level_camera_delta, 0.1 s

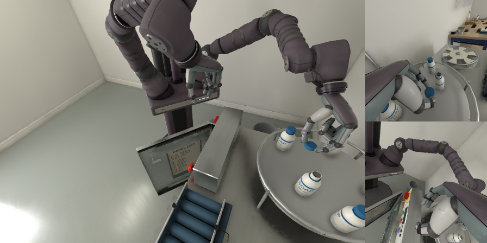R 28 304 426, 0 100 0, 73 0 68, 44, tips 15 12 140, 24 71 141, 6 71 141, -9 32 70, -22 31 63. L 343 420 303, -36 91 -21, -50 0 86, 11, tips 16 -22 139, 15 -60 141, 7 -36 71, -9 -34 63, -22 -34 56. Camera 1574, -7 69 72, 100 10 0

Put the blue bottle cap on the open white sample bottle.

R500500500500500500501t500500500m500500500r500500500l500500500 L494495488500465500489t500491499i501507498m500499497r500499497l500499499
